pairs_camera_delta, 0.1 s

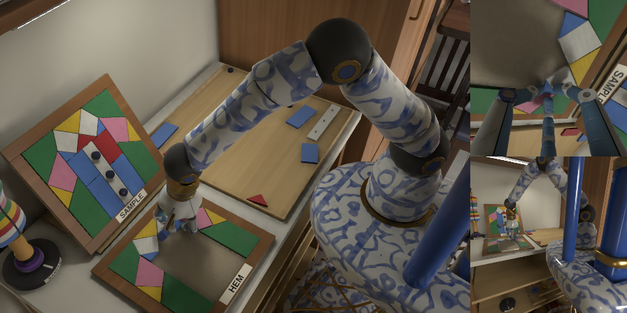R -130 146 973, -15 53 83, -66 -68 32, 17, tips 0 -17 146, 15 8 146, -14 8 146. Base. Camera 845, -1 -68 -73

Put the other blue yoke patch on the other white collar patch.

position x=+1 y=-4 z=-5 rotation rx=-3.5 ry=+2.3 rz=-2.0 grip=+2 thumb thumb_x=+0 thumb_y=-2 thumb_z=+0 index index_x=+2 index_y=+1 index_z=+0 middle middle_x=-1 middle_y=+1 middle_z=+0 | base forward=+0 left=+0 turn_left=+0.0
